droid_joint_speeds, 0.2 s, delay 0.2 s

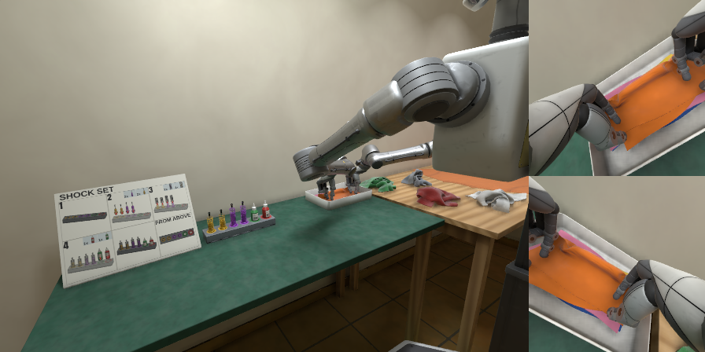R joints 44 43 -63 92 36 -61 65, 681 -194 40, -16 9 -98, 99 0 -16, 8, tips 16 33 134, 17 68 135, 7 47 80, -11 43 71. L joints 56 21 -74 81 32 -68 80, 678 -23 41, -16 -9 -98, -99 0 16, 8, tips 16 -33 135, 16 -68 136, 7 -47 80, -11 -43 71. Torso joints 793. Base. Camera -243 777 482, 88 -41 -25, -44 -90 -6

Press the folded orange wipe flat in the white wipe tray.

[-0.02, -0.02, -0.01, -0.04, -0.02, 0.03, -0.01, 0.92, 0.000, 0.000, 0.000, 0.000, 0.000, 0.000, 0.000, 0.000, 0.000, 0.000, 0.000, 0.000, -0.01, -0.02, -0.01, -0.04, -0.01, 0.03, -0.01, 0.92, 0.000, 0.000, 0.000, 0.000, 0.000, 0.000, 0.000, 0.000, 0.000, 0.000, 0.000, 0.000, 0.000, 0.000, 0.000, 0.00]
